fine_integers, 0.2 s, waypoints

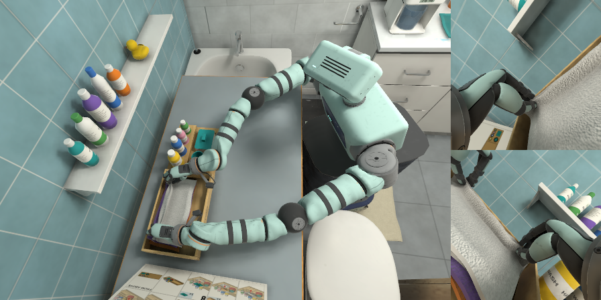R 824 60 864, 59 -4 -81, 81 -5 59, 4, tips 15 32 103, 18 49 105, 4 48 105. L 898 236 872, 56 -17 -81, -77 24 -59, 3, tips 13 -25 104, 18 -40 105, 5 -40 106. Base. Camera 599 461 1693, -1 -50 -86, -97 21 -11
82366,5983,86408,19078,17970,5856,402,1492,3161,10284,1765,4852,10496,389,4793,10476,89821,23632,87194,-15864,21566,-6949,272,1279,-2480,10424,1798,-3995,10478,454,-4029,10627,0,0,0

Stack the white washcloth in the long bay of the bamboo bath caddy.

82362,5962,86388,19070,17967,5859,1580,1293,2211,10383,1767,5662,10497,389,5757,10477,89830,23628,87179,-15860,21560,-6954,1199,1280,-2239,10372,1798,-5369,10587,347,-5453,10528,11,10,2
